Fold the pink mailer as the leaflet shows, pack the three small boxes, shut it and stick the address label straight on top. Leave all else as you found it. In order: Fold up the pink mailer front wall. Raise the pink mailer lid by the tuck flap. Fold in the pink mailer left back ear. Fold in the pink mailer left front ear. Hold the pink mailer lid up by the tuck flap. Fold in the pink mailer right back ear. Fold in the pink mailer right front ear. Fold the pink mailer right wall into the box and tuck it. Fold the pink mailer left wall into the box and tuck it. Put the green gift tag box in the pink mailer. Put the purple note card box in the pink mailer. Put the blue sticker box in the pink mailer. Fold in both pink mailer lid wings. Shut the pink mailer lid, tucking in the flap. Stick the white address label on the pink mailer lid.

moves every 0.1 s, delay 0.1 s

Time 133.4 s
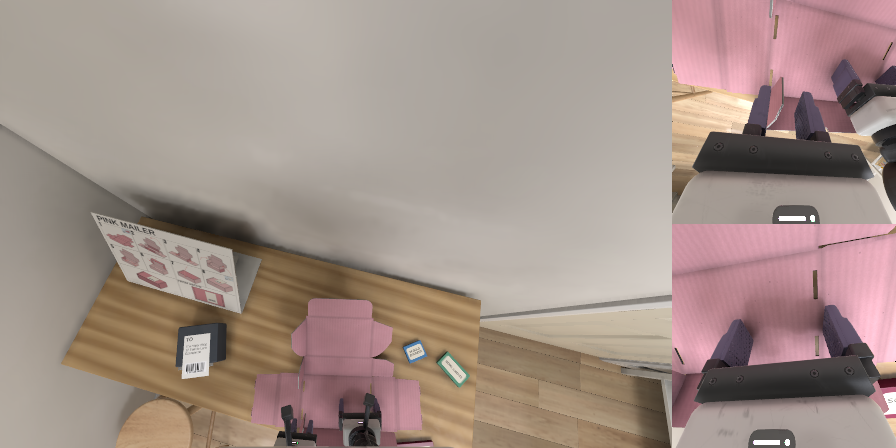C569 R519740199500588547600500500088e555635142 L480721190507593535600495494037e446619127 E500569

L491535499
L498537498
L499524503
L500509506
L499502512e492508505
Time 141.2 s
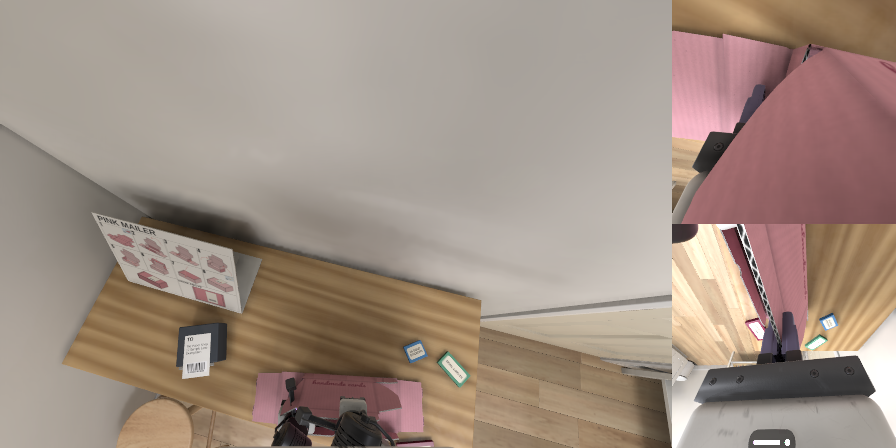C569 R511688205501600501505499600002e584650169 L478739205502591541600500495044e454633140 E500569

hold
L500503501502499500460
L500503501502499500460
L500504501502499500460
hold
L500504501502500500462
hold
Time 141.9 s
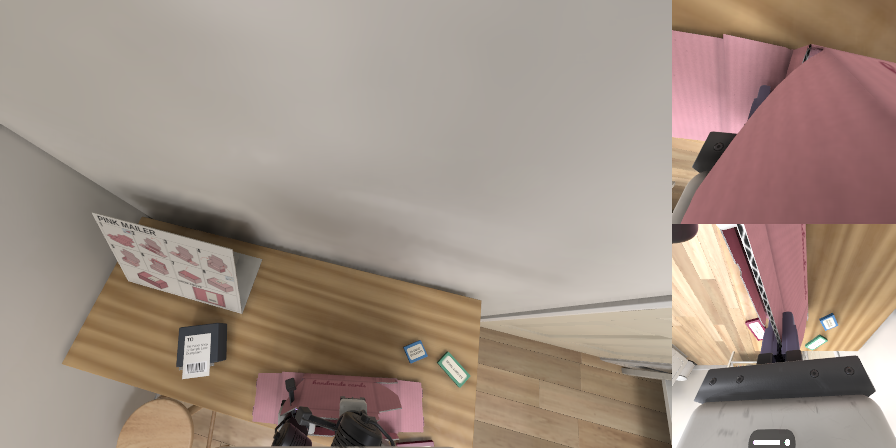C569 R511688205501600501505499600002e584650169 L478739205502591541600500495029e455633140 E500569

hold
hold
hold
L499504501
R500498508
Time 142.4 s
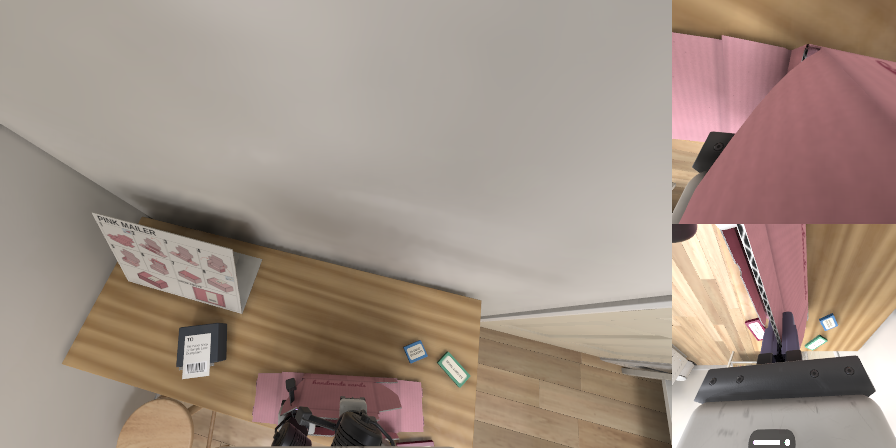C569 R511688205501600501505499600002e584650169 L478739205503591541600499494003e454633140 E500569

R500494524
R501494538
R501497541 L499503501502499501500
R502502541
R502506541
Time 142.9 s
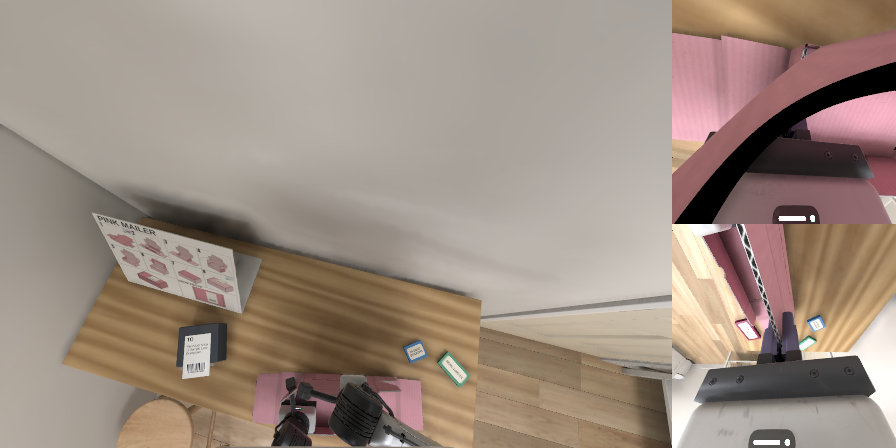C569 R511686218501600500504500600002e581653178 L478739205502592540600499495003e454633141 E500569

R501511540
R501516538
R502520534
R502522529
R501520522
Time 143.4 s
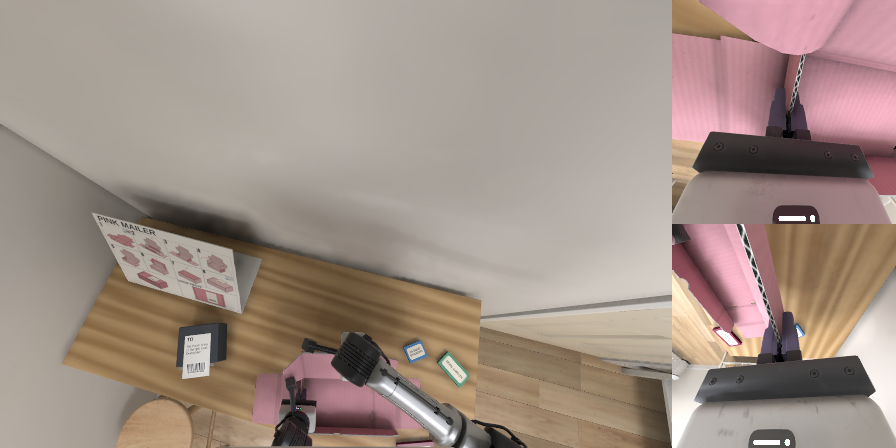C569 R512693238500600498503502600002e579657191 L478739205502592539600500496003e454634141 E500569

R501516516
R501505505
R500489492
R500478478
R499473467
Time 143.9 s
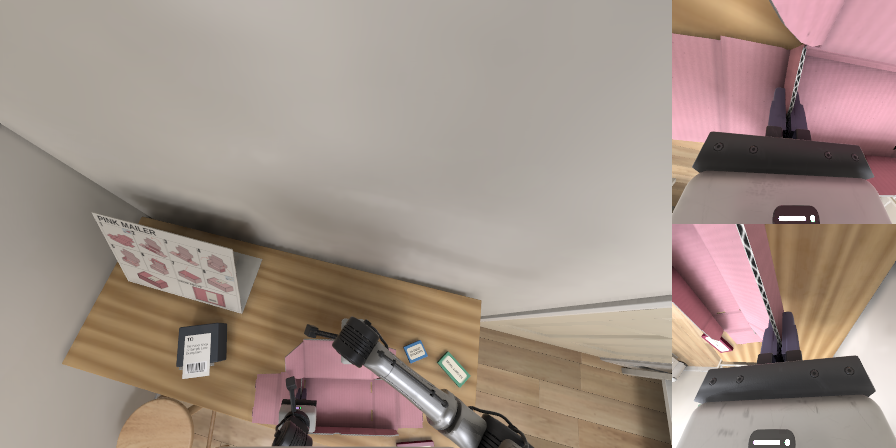C569 R512698243500600499503501600002e578657195 L478739206502592539600500496003e455634141 E500569

R500478470
R500489484
hold
hold
R500499500500501500512
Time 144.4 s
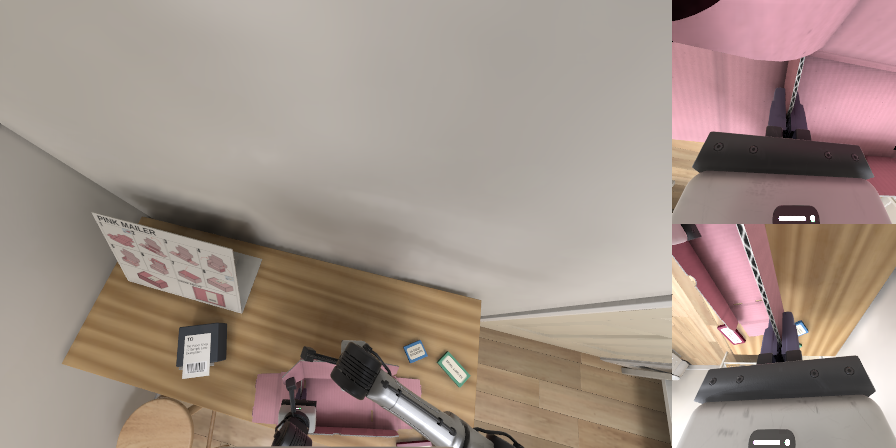C569 R512690232500600500504500600002e580656188 L478739206502591540600500495003e455633141 E500569

hold
hold
hold
hold
hold
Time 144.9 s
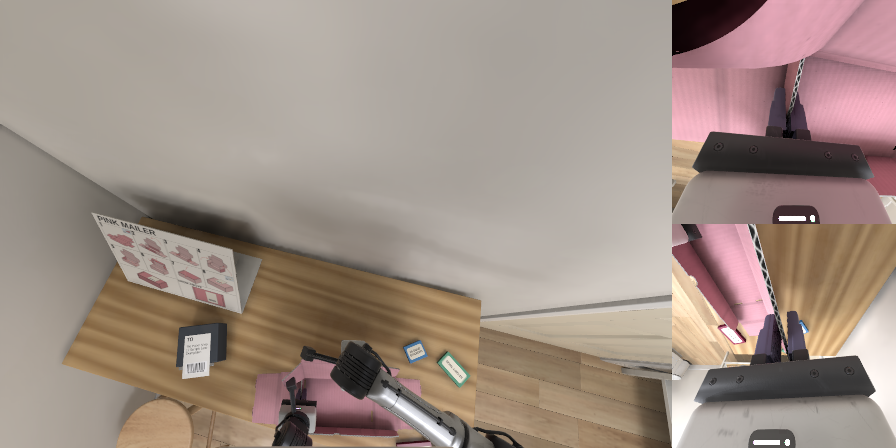C569 R512689232500600499504501600014e579656188 L478739206502592540600500495003e455633141 E500569

R503500499
R519498499
R537496498e533490490
R546494498e541486489
R545495498500501501500e542483489
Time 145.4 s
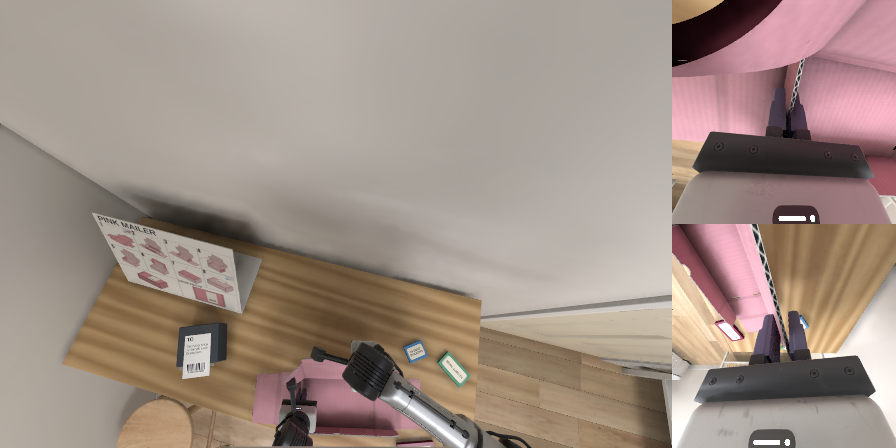C569 R520688232500600500505500600014e586654186 L478739206502592540600500495003e455633141 E500569

R543502498499509503500
R541510496496518506500
R533518496494526510500
R526523497494531512500
R522526496494533513500
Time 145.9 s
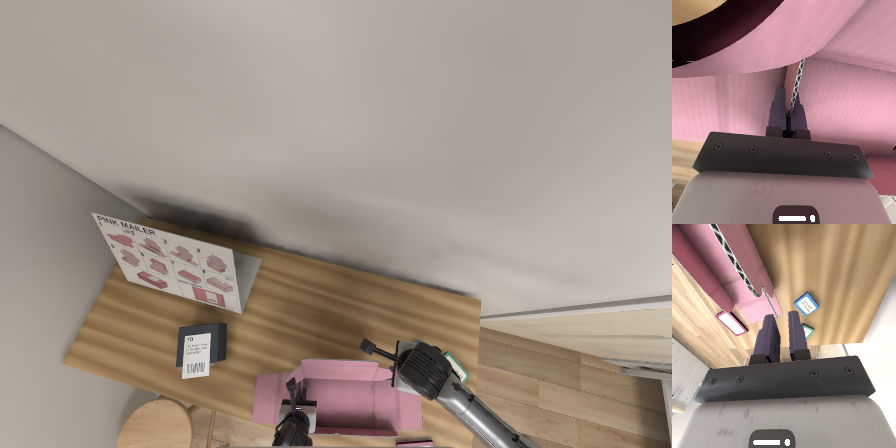C569 R542691230490599496528507596014e606643176 L478739205502592540600500495003e455633141 E500569

R523526496493533513500
R522527496492533513500e497488473
R519529497492533513500
R514534497490533513500
R511540498489532514500
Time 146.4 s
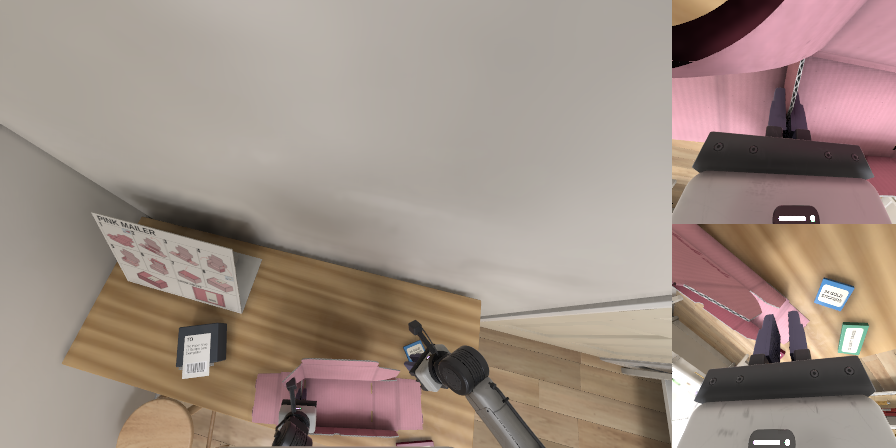C569 R554706228463593497574531560014e606636161 L478739205502592540600500495003e455633141 E500569

R505547499487529515500
R498550500486526515500
R487545502487522513500e470522514
R478537498489517510500e468520511
R475521487494509505500e475509499
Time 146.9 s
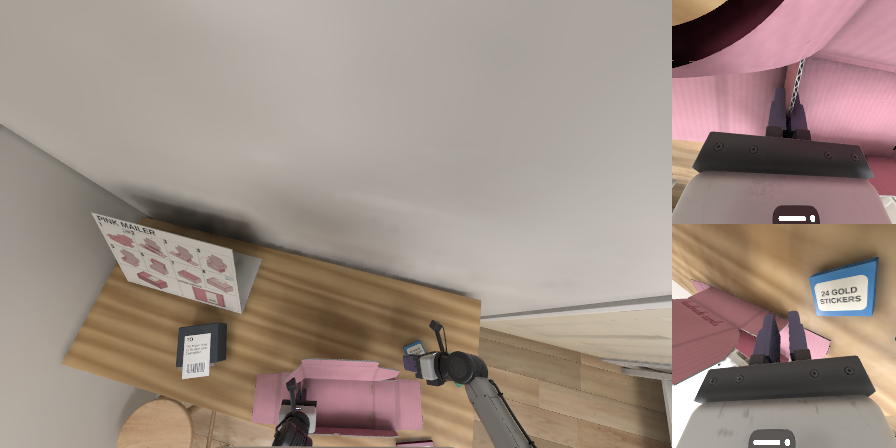C569 R554730228439579502579561507014e595643164 L478739205502592540600500495003e455633141 E500569

R479508474498503501500
R485502461
R488500459
R481499464502499499500
R472500473504500498500
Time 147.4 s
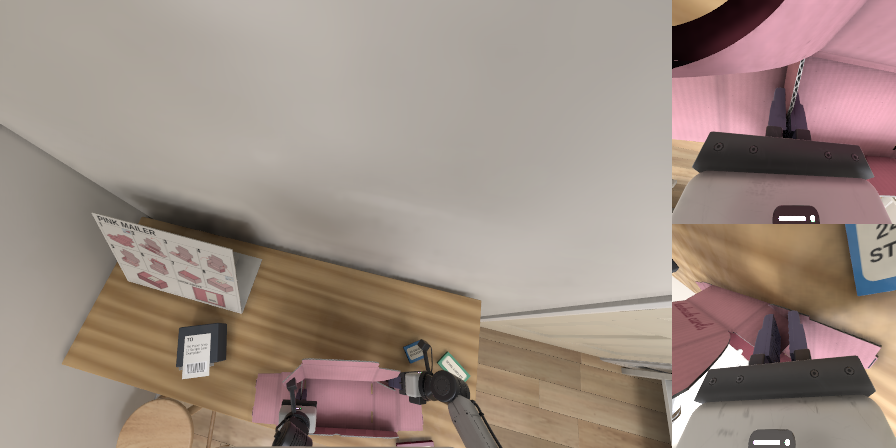C569 R544736214436577503576564497014e586642157 L478739205502592540600500494003e454633141 E500569

R469501485508500493500
R470501494512501488500
R471500503512502484500e449493480
R472499508510503482500e436493483
R476499515506503484500
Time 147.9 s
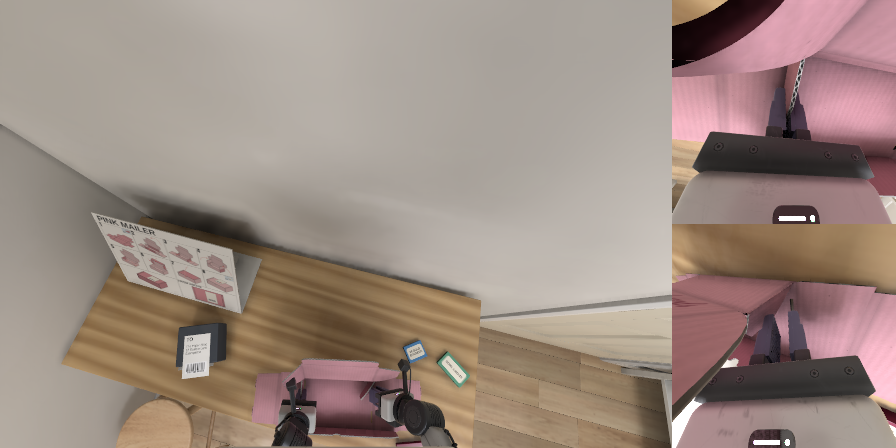C569 R531736207446583514584554504014e570638146 L478739205502592540600500495003e455633141 E500569

R484499517502502487500
R492499512500501492500
R500497502499501497500
R513488488495501497500
R522478473490501495500
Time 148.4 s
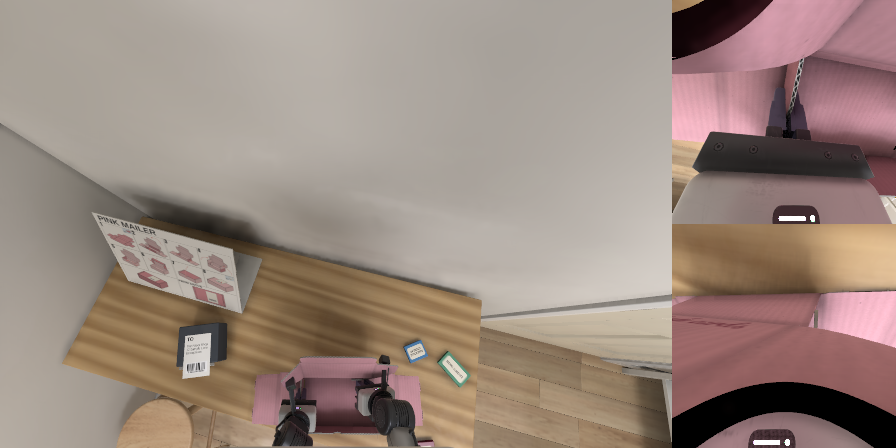C569 R521735212467592522594533504014e549636144 L477739206501592540600500497003e456633141 E500569

R527473465488501494500
R529474466489501495500
R533476467492500498500
R533480466494500500500
R526488459496500500500e518473479
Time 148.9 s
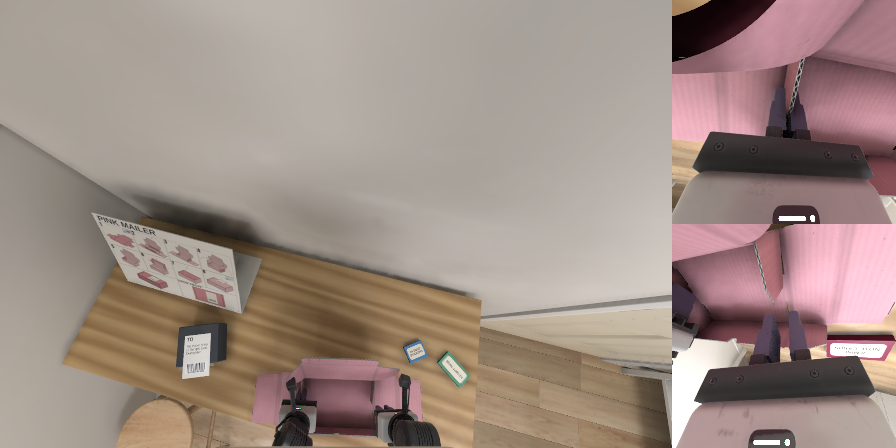C569 R535722196474596505596526497014e552624131 L478739205502592540600500495003e455633141 E500569

R514497454498500500500
R507510456499500500500
R505522465
R501534484
R501540504
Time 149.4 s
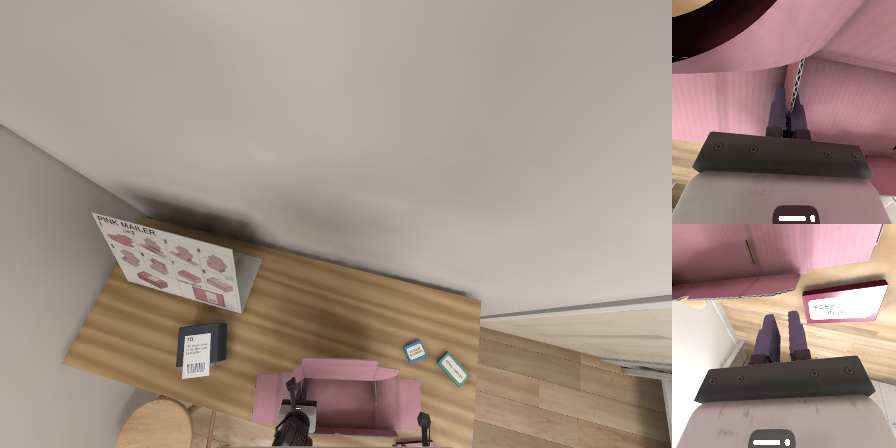C569 R543724174474597501596526496014e559614124 L478739205502592540600500495003e455633141 E500569

R499528523
R498512532
R493504535
R488503535
R479502528
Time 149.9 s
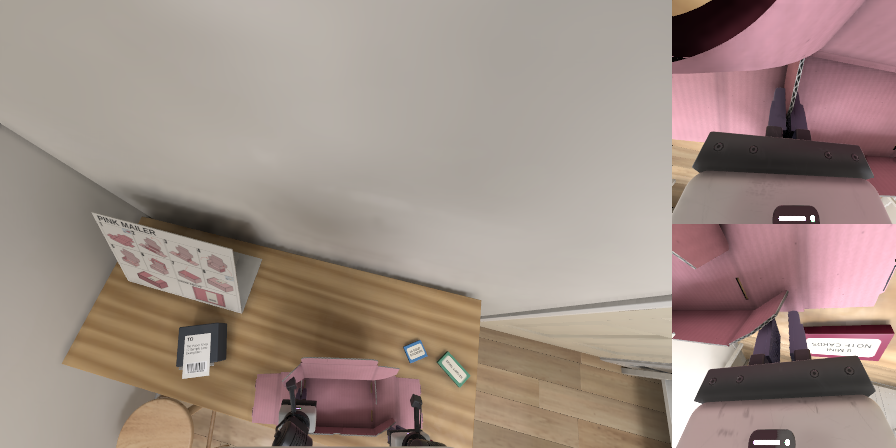C569 R542736184474596501596526496014e559627133 L478739205501592540600500496003e455633141 E500569

R472501520
R466501509
R465501501
R468500493
R475500488e491495497
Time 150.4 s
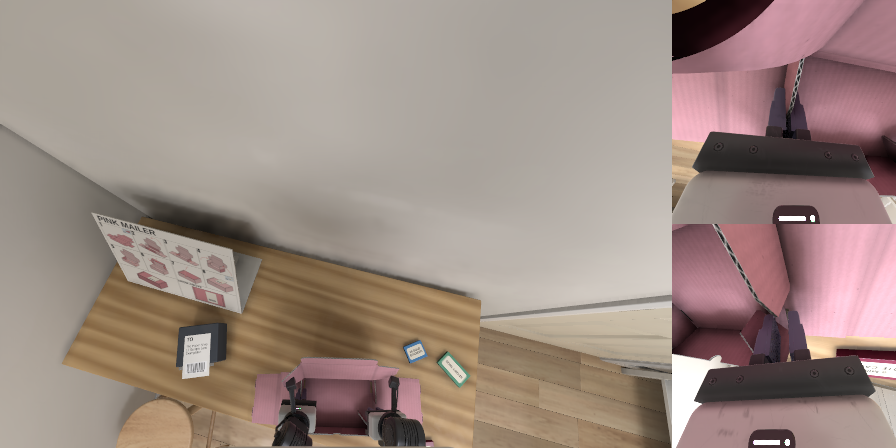C569 R527737193474597501596526496014e547631139 L478739205502592540600500495003e455633141 E500569

R486500491e501497497
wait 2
R500500499
hold
R500500498
hold
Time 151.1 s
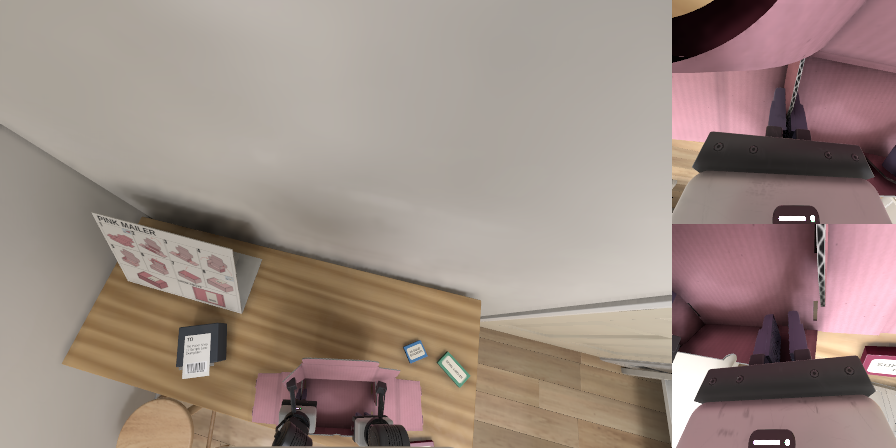C569 R521737190474597501596526496014e545630138 L478739205502592540600500495003e455633141 E500569

hold
hold
R510481504500500498540
R521462508500501497540
R530457510500501499540
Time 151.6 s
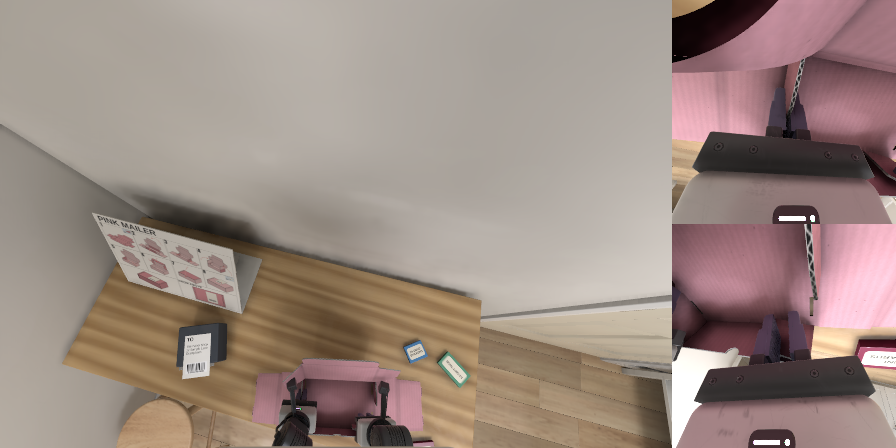C569 R523731191476597501597525496014e545628136 L478739205502592540600500495003e455633141 E500569

R535463510500501502540
R543475508500500507540
R548486506501500512500
R552492506501500515500e569500503 L498500501503500497500
R551494505501500515500 L498496501503500494500
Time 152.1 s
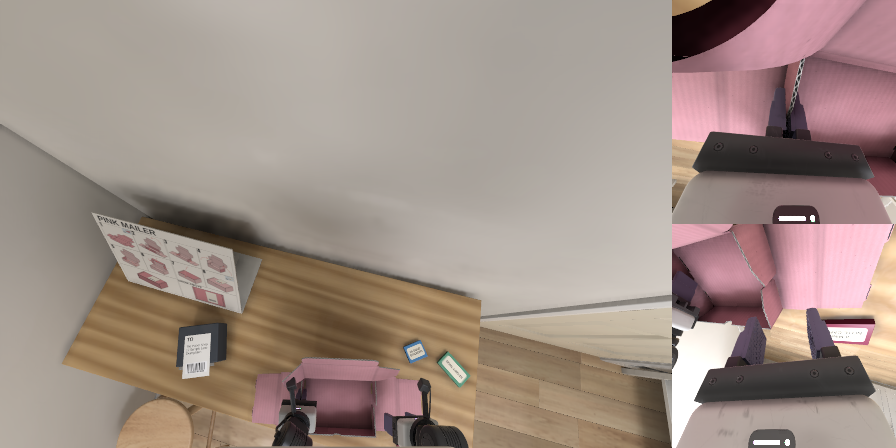C569 R545717195464593502593536495056e564623130 L478739205502592540600500495003e455633141 E500569

R551498503501500515500 L498492501502500491500
R551501501501500514500 L500490500500500490500
R551505500501500514500e546496517 L498490500499500489500
R547511499501501513500 L498490500499500489500
R532526500501501509500 L498491500500500491500
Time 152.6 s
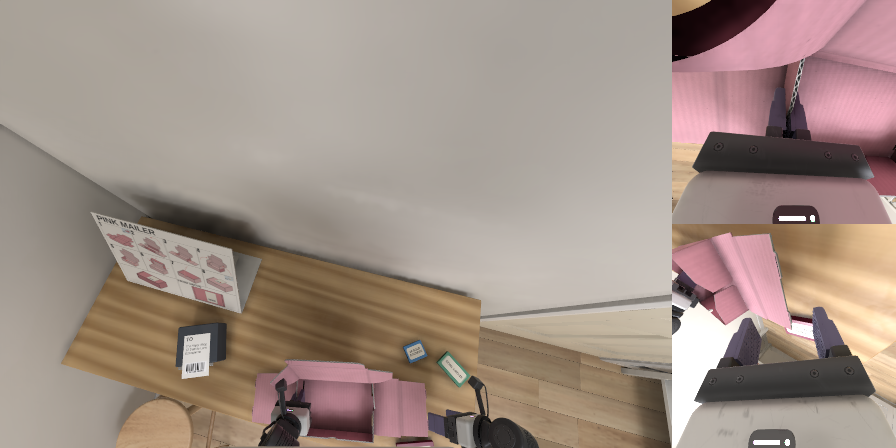C569 R573717195441581503581559496065e596620137 L477735206517589541598483496003e440633140 E500569

R514538500500500505500 L499493500500500493500
R493528500500500502500 L499496500500500495500
R479509501
R474500500
R475497501
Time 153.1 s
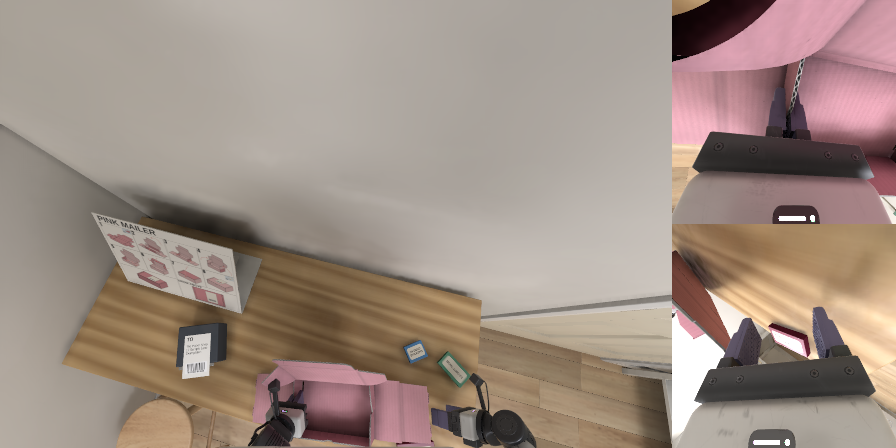C569 R573728195436576504576564496065e598628144 L477732206525588541597474496003e431633141 E500569

R480486501 L500503501500500503500
R485478500 L501506500500500505500
R492486500 L502507499501500506500
R495499501 L500507500501500507500
R494505501 L500507500500500508500
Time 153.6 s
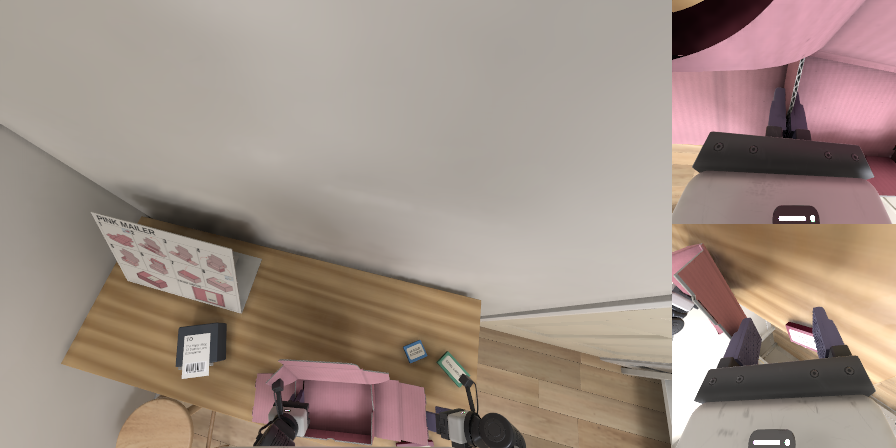C569 R565723196436577504577564496065e595625140 L477734206519589541598481496003e436633140 E500569

R494506500 L501507500500500508500
R492506500 L501507500501500508500
R491506501 L501507500501500508500
R489506501 L501507500501500508500
R487504500 L501506499500500508500
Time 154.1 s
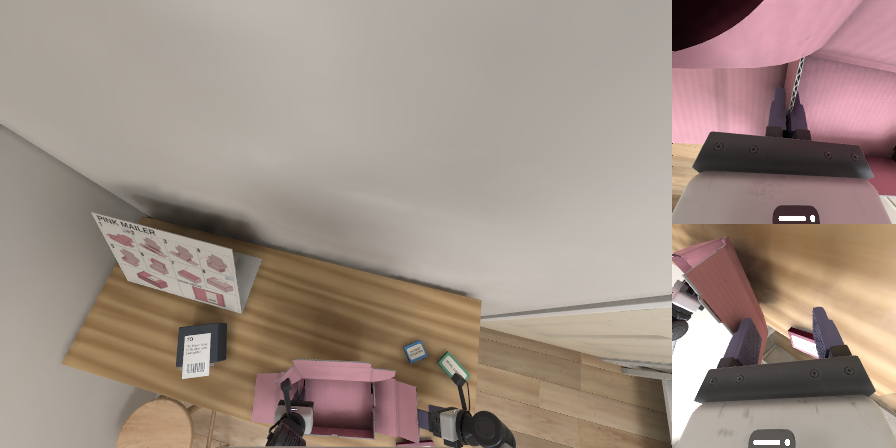C569 R561726196436577504577564496065e593628141 L477738206507590542600494496003e449633140 E500569

R479494500499500496500e485499493 L500505499
R472484501499500493500e479494485
R465481500499500491500e472493483 L499503499
R463485501500500491500e467496485
R461491502500500492500e463499489
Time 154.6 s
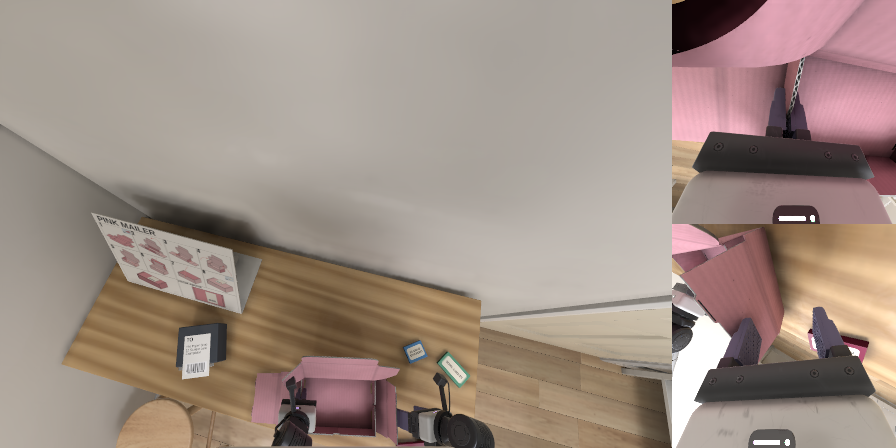C569 R547721197444583503583556495065e584627137 L478739206502592540600500495003e455633141 E500569

R462497502500500494500e463503495 L499503499503500500500
R469504501
R479509501
R485512500
R486513500
